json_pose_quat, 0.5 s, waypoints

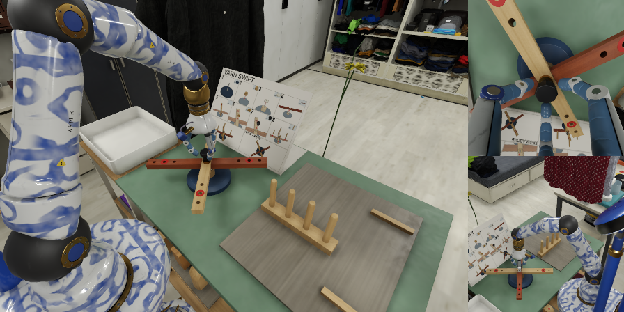R 489 136 947, 0 0 -100, 27 96 0, 44, tips 0 -30 146, 26 15 146, -26 15 146. Base. Camera 127 -372 1419, 54 56 -63, 70 -72 -4
{"arm": {"position": [0.489, 0.136, 0.947], "rotation": [0.001, -0.134, -0.991, 0.002], "gripper": 0.044, "thumb": [0.000, -0.030, 0.146], "index": [0.026, 0.015, 0.146], "middle": [-0.026, 0.015, 0.146]}, "base": [0.000, 0.000, 0.000]}

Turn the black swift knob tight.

{"arm": {"rotation": [0.003, 0.393, -0.920, 0.000], "thumb": [0.000, -0.029, 0.146], "middle": [-0.025, 0.015, 0.146]}}
